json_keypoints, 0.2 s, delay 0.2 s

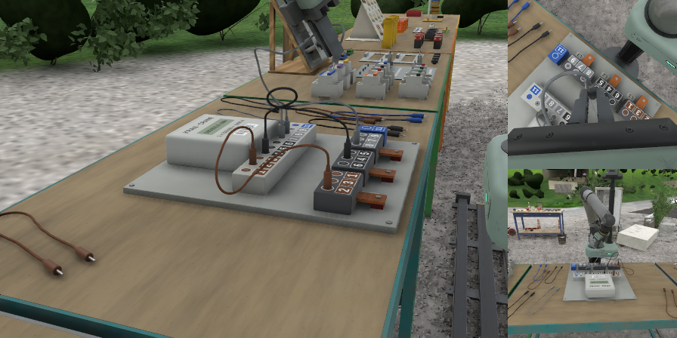R 413 -31 1035, -44 -29 -85, -68 73 10, 12. Base. Camera 205 916 1170, 33 -88 -35, -94 -35 -1
{"arm": {"points": [465.3, 4.0, 1137.4, 423.5, -42.0, 1033.5, 402.1, -19.1, 1036.8]}, "base": [0.0, 0.0, 0.000]}

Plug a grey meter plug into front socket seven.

{"arm": {"points": [459.7, -62.2, 1081.4, 390.2, -113.2, 997.3, 379.8, -96.1, 997.9]}}
